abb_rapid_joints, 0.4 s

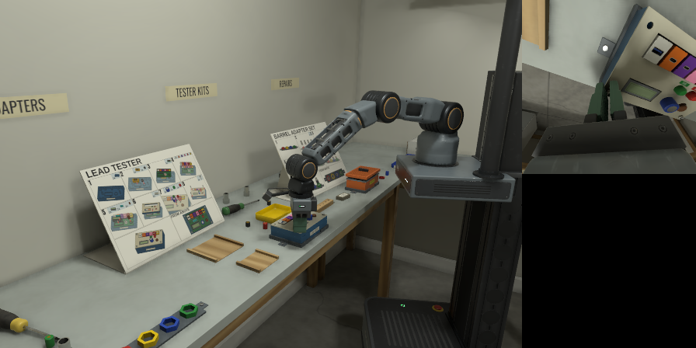R joints -39 73 50 0 56 -149, 534 385 60, 1 0 -100, 15 -99 0, 8. Torso joints 584. Base. Camera 479 1469 540, 15 -95 -28, -99 -16 -1
MoveAbsJ [-39.2,73.2,50.5,-0.5,56.0,-149.3], vmax, fine, tool0;
g_MoveTo 7.7;
Set_torso [584.3];
Set_base [0.0,0.0,0.0];

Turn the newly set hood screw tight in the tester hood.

MoveAbsJ [-39.1,73.3,50.2,-0.3,56.4,-94.9], vmax, fine, tool0;
g_MoveTo 0.0;
Set_base [0.1,0.0,0.0];
